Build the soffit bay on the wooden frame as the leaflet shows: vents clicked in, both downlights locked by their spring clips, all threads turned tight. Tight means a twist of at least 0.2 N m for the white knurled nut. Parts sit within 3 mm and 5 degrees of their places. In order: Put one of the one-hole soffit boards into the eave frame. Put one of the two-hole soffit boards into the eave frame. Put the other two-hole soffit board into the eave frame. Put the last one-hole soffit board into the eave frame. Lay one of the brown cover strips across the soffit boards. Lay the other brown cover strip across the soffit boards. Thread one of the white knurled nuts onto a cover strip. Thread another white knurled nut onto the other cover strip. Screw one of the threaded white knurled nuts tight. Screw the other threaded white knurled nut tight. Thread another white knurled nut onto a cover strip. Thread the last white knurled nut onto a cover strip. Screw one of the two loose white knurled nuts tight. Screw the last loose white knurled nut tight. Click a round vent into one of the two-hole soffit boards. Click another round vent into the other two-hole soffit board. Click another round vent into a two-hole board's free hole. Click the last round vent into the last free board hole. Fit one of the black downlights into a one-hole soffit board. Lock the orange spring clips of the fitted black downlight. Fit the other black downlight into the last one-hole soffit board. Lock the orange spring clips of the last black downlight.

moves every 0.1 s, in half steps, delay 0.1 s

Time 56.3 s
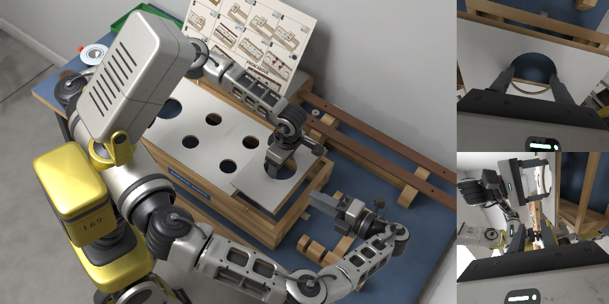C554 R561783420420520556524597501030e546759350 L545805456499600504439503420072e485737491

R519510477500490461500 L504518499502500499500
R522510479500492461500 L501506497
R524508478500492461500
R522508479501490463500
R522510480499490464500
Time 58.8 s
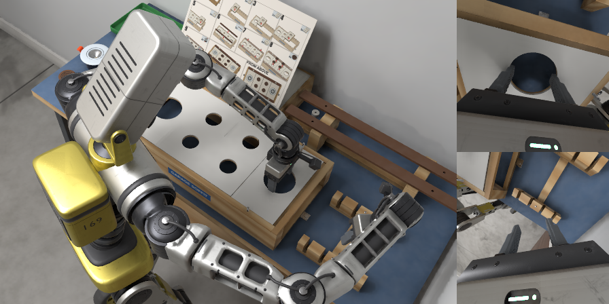C554 R588791394482598511598517512052e543746342 L546818454501600500440501420072e486744491

R528504474485492472500 L498500501500500500500
R525502477486492475500 L498500501
R516500485490494485500
R506500493495498493500
hold
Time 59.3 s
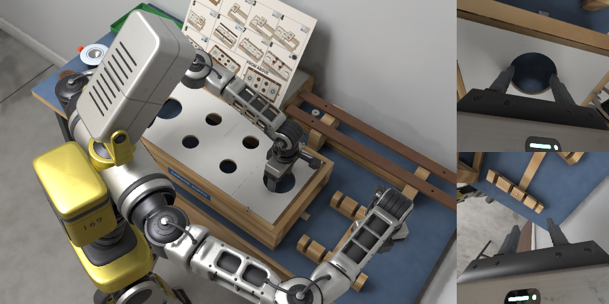C554 R593792390500600500599500517055e542745340 L546818455501600500440500420072e486744491

hold
L500498500500500500485
hold
L500496500
L500492500
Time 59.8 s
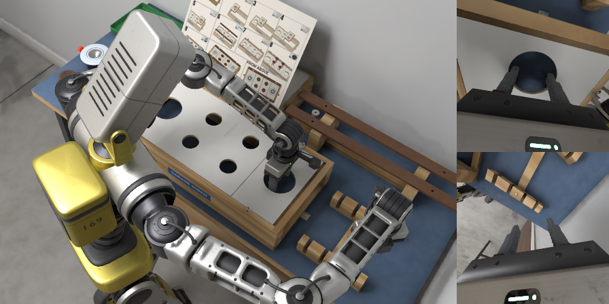C554 R593792389500600500599500516055e541745340 L546817454501600500440500420057e486744491

L501474502
L500456500
L500446500
L500450500
L503468501
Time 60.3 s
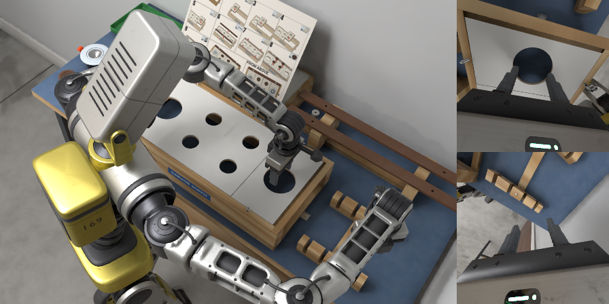C554 R593792389500600500599500516055e542745340 L546806454501600500440500420057e485738492

L501490502
hold
hold
B500500501
B500500508
B500500521
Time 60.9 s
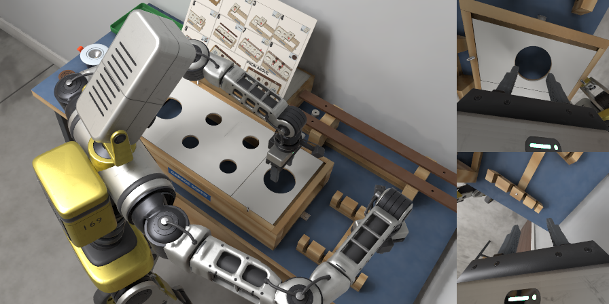C554 R593792391500600500599500517055e542745341 L545805455501600500441500419057e484738492

R499500503 B500500536
R500500504 L499500503 B500500549
B500500560
B500500567
R499500503 B500500571
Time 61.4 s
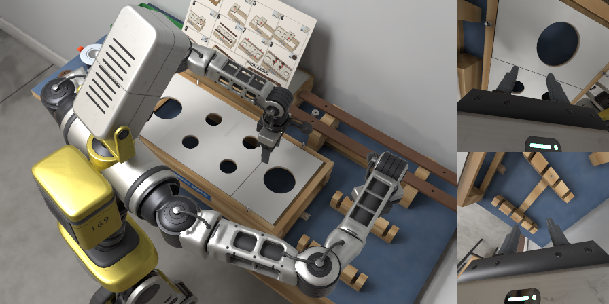C554 R595792422500600500593500536055e555745363 L536805476501600500457500410057e469738500

B500500572
B500500569
B500500563
L500500500 B500500554
R501500497 B500500542
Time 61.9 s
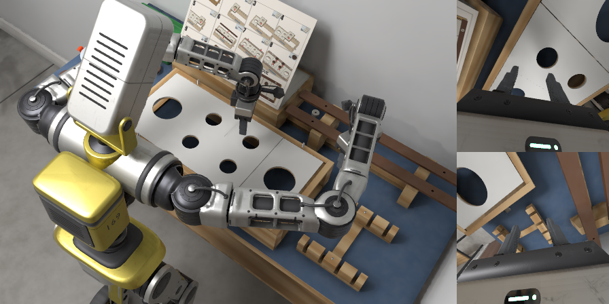C554 R589792461500600499582500557055e564745394 L518805499501600500481500402057e447738506

B500500528
R501500497 L501500497 B500500513
R502500495 L503500497
hold
hold
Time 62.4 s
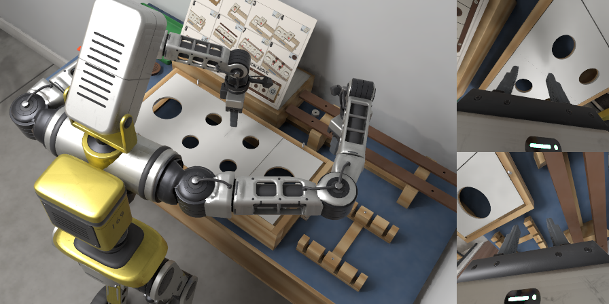C554 R587792468500600500579500562055e565745400 L514805502501600500486500401057e443738506

hold
R519508510497494497500 L479496502500504500500
R541520518493486494500 L454490503500508500497
R564530531489478489500 L427486505500512500500
R580538540488472485500 L406482507498516501500
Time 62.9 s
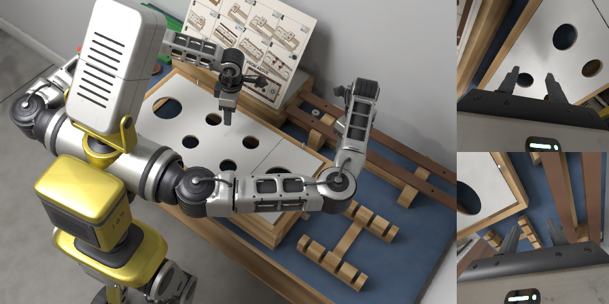C554 R595796472504600495573500569055e565746407 L505803503501600501480501402054e435734512

R581550543488472485500 L395480507498520501500
R575558544491476488500 L393478507499520503497
R552556535494486491500 L393478505499520503500
R528546523 L393480505499520503500
R511526513 L391480506501518502500
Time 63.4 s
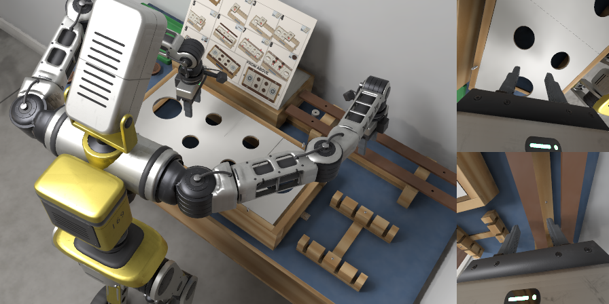C554 R611809481513599489560501580055e561751429 L477798505501600500463500407051e408727522

L391480506501518502496e396482508
L393478505499520503500e393486501
L393480507499520503500e391494495
R500500500 L393480507499520503500e388502488
L397480506499518503497e391508480
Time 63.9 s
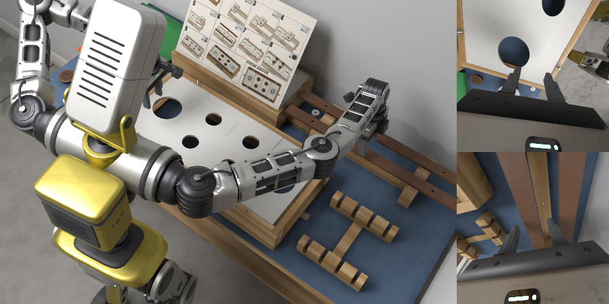C554 R611810482514598490560500580055e560751430 L448792506501600500447501415047e378725522

L418484504499514503500e412510478
L441490504499510503500e437506482
L469494503499506503500e470504490
L490498502
hold
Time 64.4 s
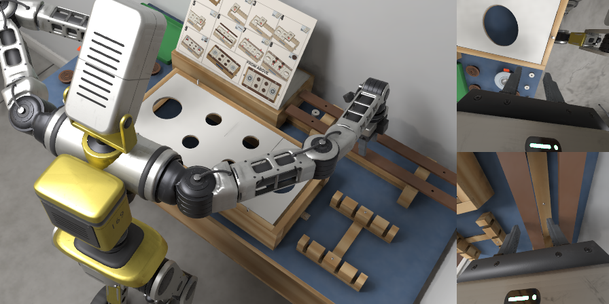C554 R611810482514598490560500580055e560751430 L435790507500600500440500420044e364726518

hold
R500512500
R500524500
R502530499
R502526499
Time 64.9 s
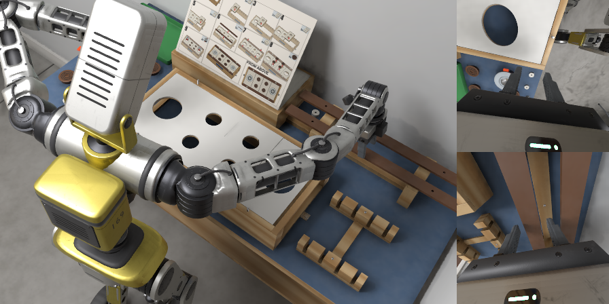C554 R611815482514598490560500580055e560753430 L435790507500600500440500420044e364726518

R500516500
R499506503500500500460
R500500500500500500460
R500498500500500500460
R500498500500500500490
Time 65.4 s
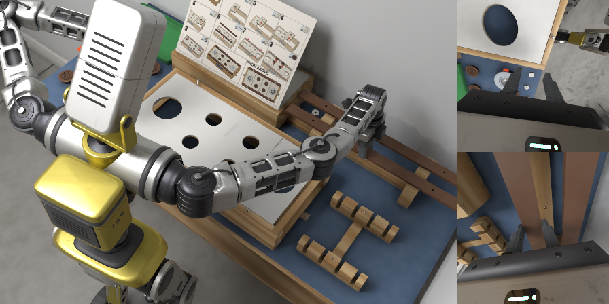C554 R611817482514598490560500580035e560754431 L435790507500600500440500420044e364726518

R500498500500500500490
R500498500500500500490
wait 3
R497478499
R495454493
R486444480
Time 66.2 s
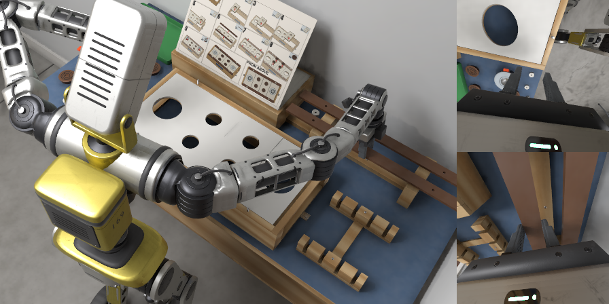C554 R611814482514598490560500580035e561752429 L435790507500600500440500420044e364726518

R471448464
R450466444
R433486432
R415496437
R402498452
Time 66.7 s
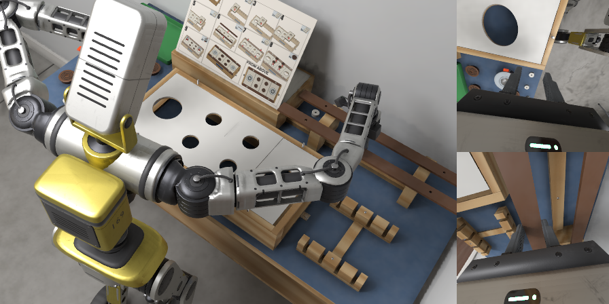C554 R599804469515598490560499580035e565748404 L435790507500600500440500420044e364726518

R392500471
R389500485
R388500494e498496490
R388500499e499496503
R386500499e501496513
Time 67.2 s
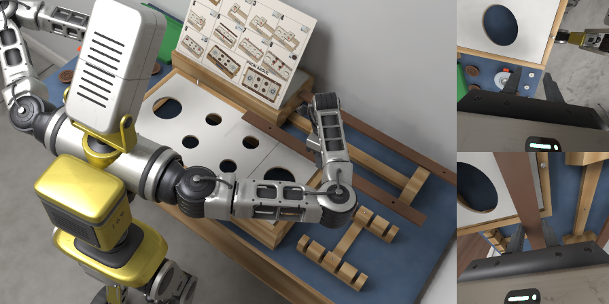C554 R570804463515598490560499580035e565748397 L435790507500600500440500420044e364726518

R385502498e501498519
R385500498
R385500498
R388500499
R388500499
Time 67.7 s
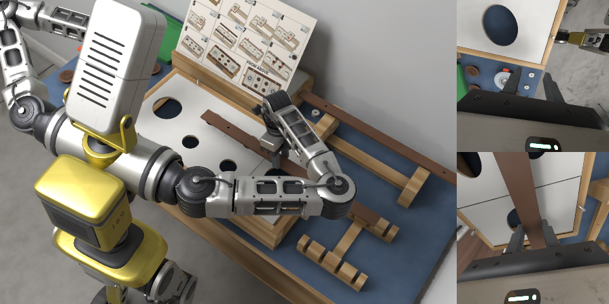C554 R540804462515598490560499580035e565748406 L435790507500600500440500420044e364726518

R387500497
R387500497e483496588
R387500497e477490595
R388500499
R388500499
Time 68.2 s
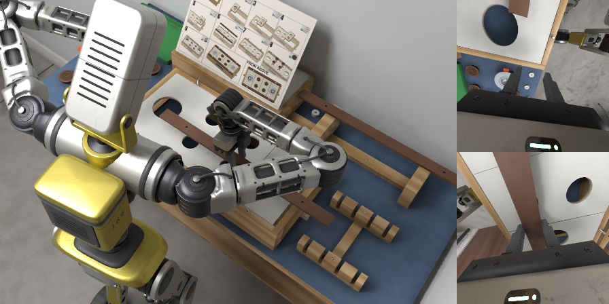C554 R510804462515598490560499580035e560747430 L435790507500600500440499420044e364727518

R388498499
R394500498
R407504498
R439512498
R471518498
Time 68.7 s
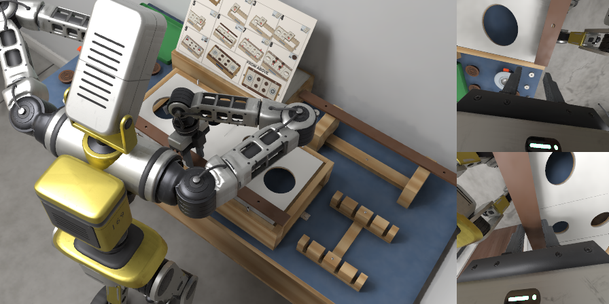C554 R482805461514598490560500580035e545748454 L435790507500600500440500420044e364727518

R491516499
R496510501
R499506503
hold
R500500500
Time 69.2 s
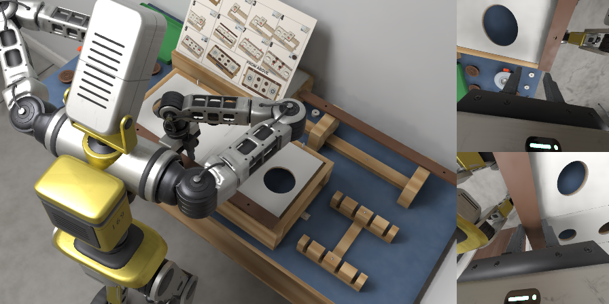C554 R480808461514598490560500580035e544750455 L435790507500600500440500420044e364727518

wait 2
R500500500
R500504500
R500508500
R500510500
R500510500
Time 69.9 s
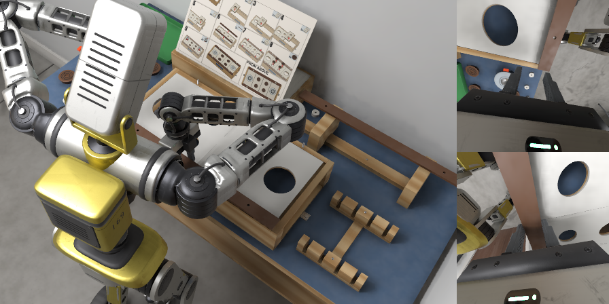C554 R480809461514598490560500580035e544750455 L435790507500600500440500420044e364727518

R500512500
R500512500
R500510500
R498510501
R498510501
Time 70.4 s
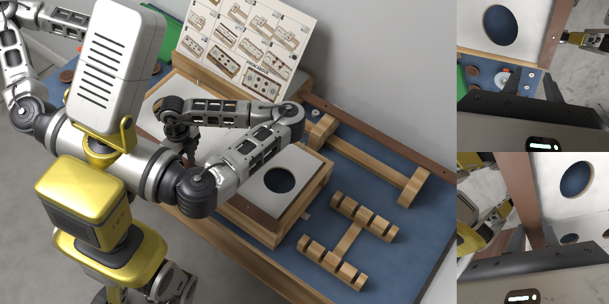C554 R480812461514598490560500580035e543752456 L435790507500600500440500420044e364727518

R500510500
R500508500
hold
hold
R500500500
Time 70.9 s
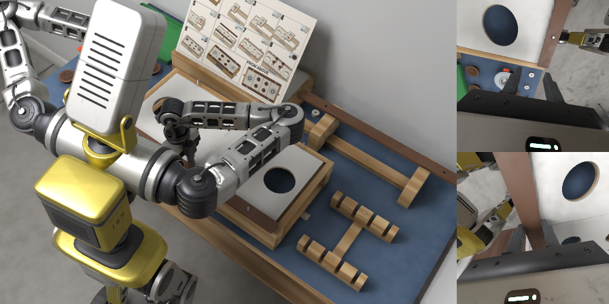C554 R480814461514598490560500580035e543753456 L435790507500600500440500420044e364727518

hold
R502500499498498501521
R500498500
R500496500500500500500
hold
R500488500
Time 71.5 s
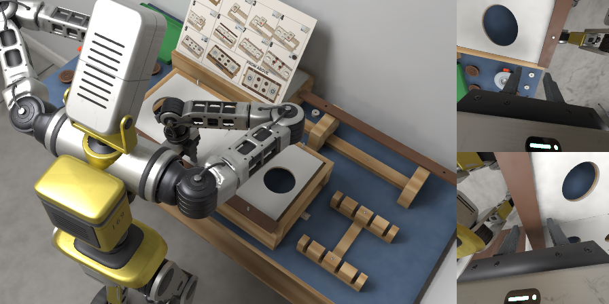C554 R480814461514598489560500580056e543753455 L435790507500600500440500420044e364727518

R500472500
R507456502500504500500
R520448503503508501500
R541456506504516500500
R566472509505524502500
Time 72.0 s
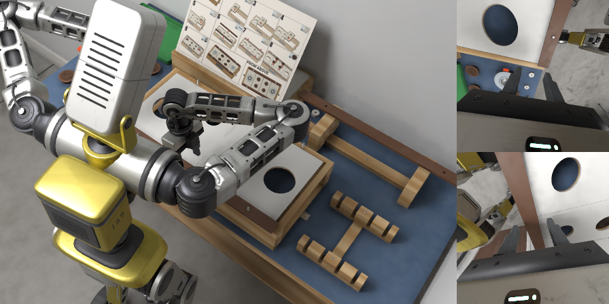C554 R484803462513599490565499576056e548747451 L435790507500600500440500420044e364727518

R584484512508530503500
R591488512508532503500
R579492510508528503500
R561494508505522502500e526492434
R536496505503514501500e516492459
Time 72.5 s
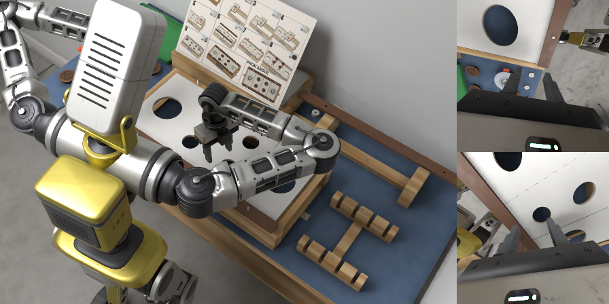C554 R505800465507600494582498557056e561746427 L435790507500600500440500420044e364727518

R516498502
hold
hold
hold
B500500503
B500500514
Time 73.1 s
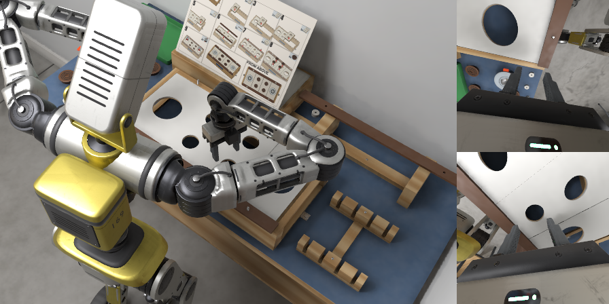C554 R507800465507600494584498555056e562746426 L435790507500600500440500420044e364726518

B500500529
R499500503 L498500501 B500500544
B500500555
R498500501 L498500501 B500500564
B500500570
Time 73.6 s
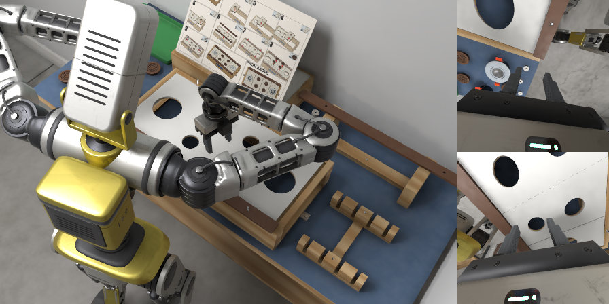C554 R499800475507600495575498566056e558746447 L421790506500600500453500412044e347726504

L497500499 B500500572
B500500570
B500500564
B500500556
B500500545
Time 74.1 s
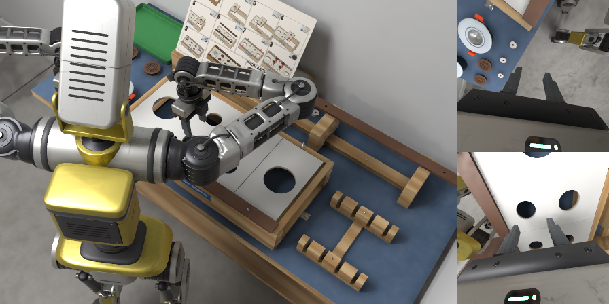C554 R482800489509600497555498583056e547746477 L399790499500600500476500403044e328726479

L503500501 B500500531
B500500516
R502500499 L503500501
hold
hold
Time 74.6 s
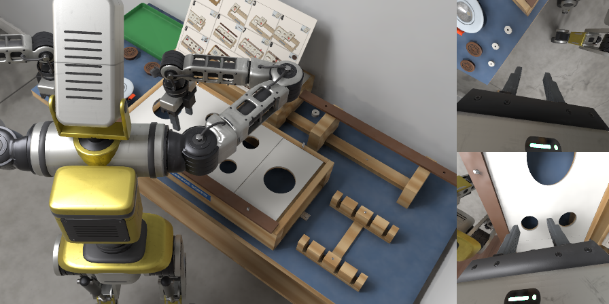C554 R476800493509600498548498587056e543746483 L393790496500600500484500401044e325726473

hold
R504500500 L501502502500498500500
R522500500 L507514508500490500500
R545500500 L514530518500482500500
R575502501499502498500 L519542527500474500500
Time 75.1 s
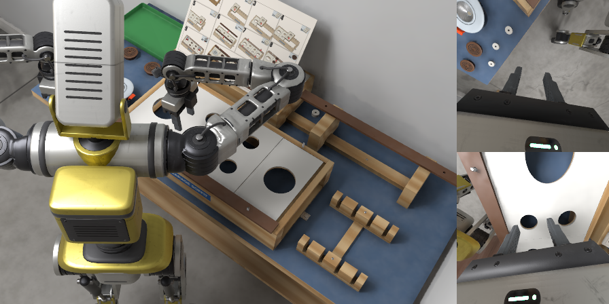C554 R480800493509600498548497587056e547746479 L394792497500600499489500401044e327727476

R599502500497504499500 L522548530500468500500
R607502499497504499500 L522550530500466500500
R610502500 L523550532502466499500
R610502500499502498500 L523552532502466499500
R610502500499504496500 L523552532500466500500
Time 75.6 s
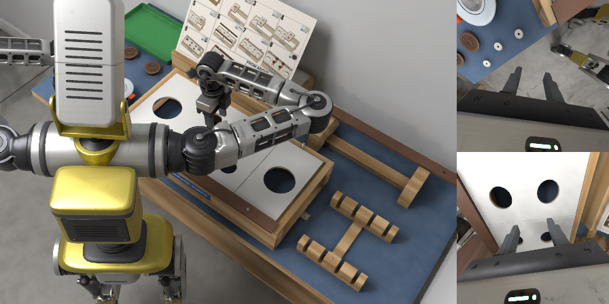C554 R507800493509600497551498586056e562748452 L400805506500600499519499402044e334732485

R610502500499504496500 L523550532500466500500e536518531
R610502500 L523550532502466499500e537516529
R610502500497502499500 L525550531502466499500
R610502500497504497500 L522552530500466500500
R610500500 L522556530500466500500
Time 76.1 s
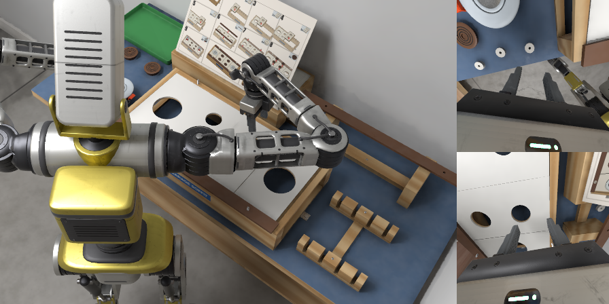C554 R536801493510599494553499585056e566748432 L406819514500600499549499413044e344738493

R610500500499502498500 L522556528502470499500
R610502500499504498500 L514546518502480499500
R608502501e502504482 L506534509502490499500
R608500501499502496500e501506491 L501520504
R610500500499504496500e503502501 L501510502500500500500
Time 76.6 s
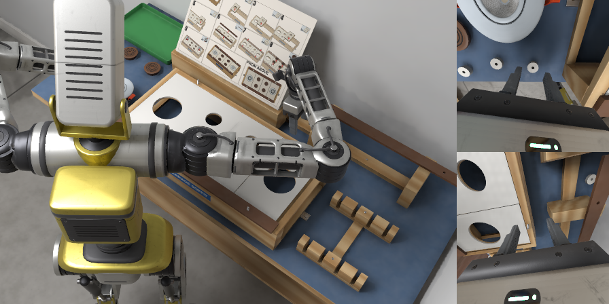C554 R566801493511599493556500583056e565749425 L410831519500600500566500425044e349745496

R610502500e502498510 L501504502
R608502503499502498500e501498519
R608502503499502496500e500500528 L500502500
R608502503499504496500
R608502503
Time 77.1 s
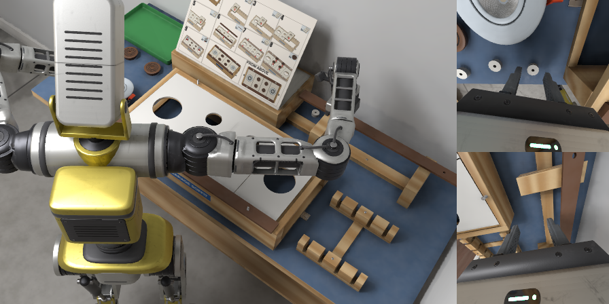C554 R596802493512599491558500581056e566749431 L410832520500600500565500424044e349745496

R607504505499502498500
R594516510499502498500
R576530518499502496500
R548538520
R526540522e482506559
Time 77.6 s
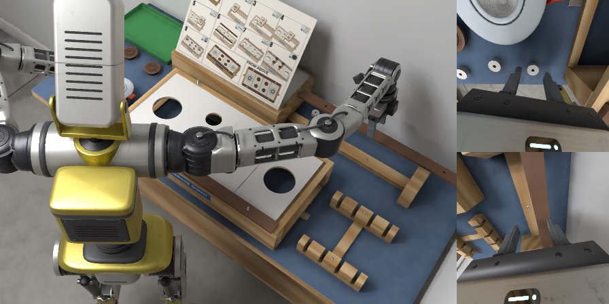C554 R621806494513599489560501580056e563750450 L410832520500600500565500424044e349745496

R510528515
hold
hold
hold
R501512502 L500512500
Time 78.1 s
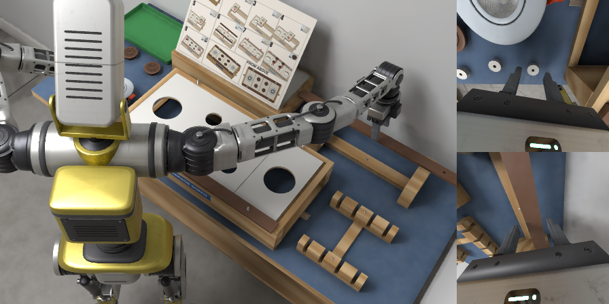C554 R623811497514598489560500580056e561751455 L410832520500600500565500424044e350745496

R501524502 L502526499
R501528502 L501530497
R501524502502500499500 L499526498
R499516503 L498516501
R498506501500500500460 L500508500500500500465
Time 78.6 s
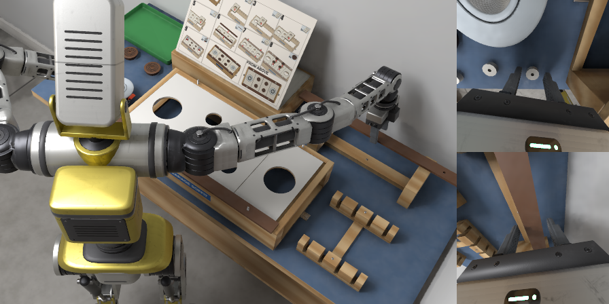C554 R623816497514598490560500580056e561753456 L410838519500600500565500424044e351749497

R501500502500500500460
R501498502500500500464 L500498500
hold
hold
hold
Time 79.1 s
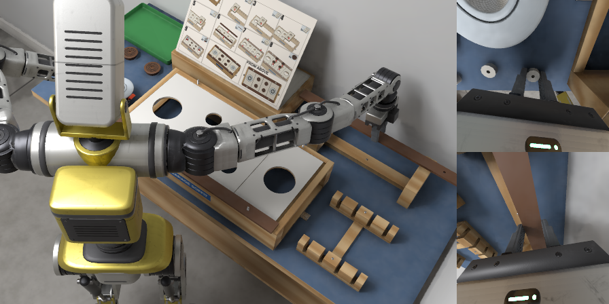C554 R623817497514598490560500580035e561753457 L410839519500600500565500424025e351749497

R499478498 L500480500
R496458495 L502456499500498500500
R486446482 L505430496500490500500
R475448469 L508414493500480500500e493446492
R461464451 L513412489500474500500
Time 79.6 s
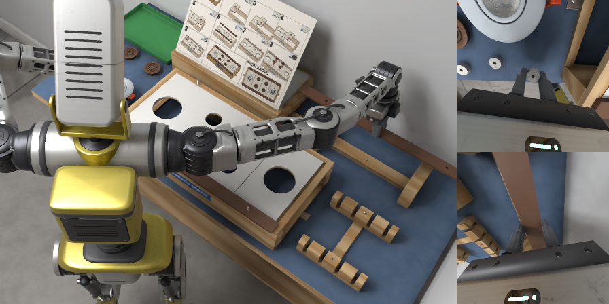C554 R620806494515598490560499580035e564749446 L411825519501600500571500430025e349741495

R449486436 L516420485500472500500
R441496426 L522430479498468501500
R435498420 L530438471498466501500
R429500423e488502393 L539450463501466502500
R423500429e482504404 L549460455500466500500
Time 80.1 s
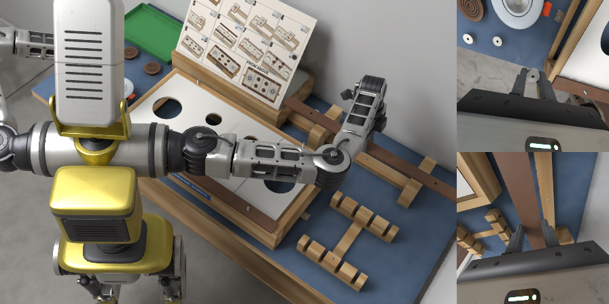C554 R604804475515598490560499580035e564749415 L418807512500600500589500454025e351730494

R416500460e483502434 L557470448500464500500
R409500497e492500469 L562476446500464500500
R408500529e501500504 L564482443500466500500
R410502550e510500531 L565482442499464498500
R410500561e513500549 L560484444500466500500
